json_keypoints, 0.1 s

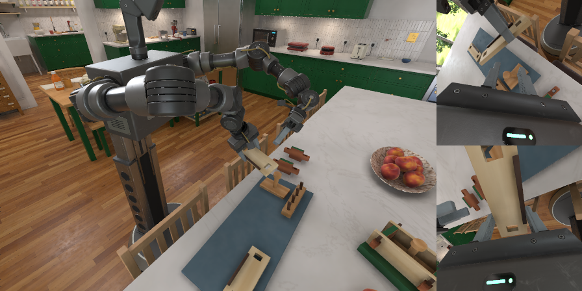R 531 14 174, 26 39 -88, -48 -74 -47, 63. L 616 93 204, -35 -67 -66, -25 74 -62, 38. Base. Camera 698 -657 667, -35 75 -56, 91 43 1
{"right": {"points": [500.4, -33.8, 279.5, 551.2, 44.3, 193.1, 510.9, -17.2, 154.0]}, "left": {"points": [658.4, 173.3, 282.9, 609.2, 114.6, 186.0, 623.7, 71.5, 222.2]}, "base": [0.0, 0.0, 0.000]}

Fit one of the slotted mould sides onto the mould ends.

{"right": {"points": [500.2, -34.2, 279.7, 548.8, 40.1, 191.0, 513.2, -14.0, 156.5]}, "left": {"points": [660.4, 164.8, 278.1, 611.0, 98.4, 186.4, 611.9, 61.4, 231.3]}}
